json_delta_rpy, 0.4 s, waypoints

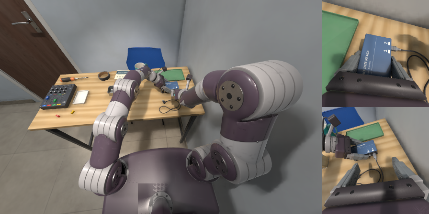R 457 -176 121, 76 -10 -64, -13 -99 1, 94. L 596 -133 23, 2 -73 -68, -100 -4 1, 79. Camera 14 -8 628, 56 -6 -83, -10 -99 0

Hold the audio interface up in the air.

{"right": {"position": {"x": 0.1, "y": 0.4, "z": -0.1}, "rotation": {"roll": -0.6, "pitch": -0.1, "yaw": 0.1}}, "left": {"position": {"x": 0.0, "y": 0.2, "z": 40.0}, "rotation": {"roll": -0.1, "pitch": -0.3, "yaw": -0.3}, "grip": 0.74}}
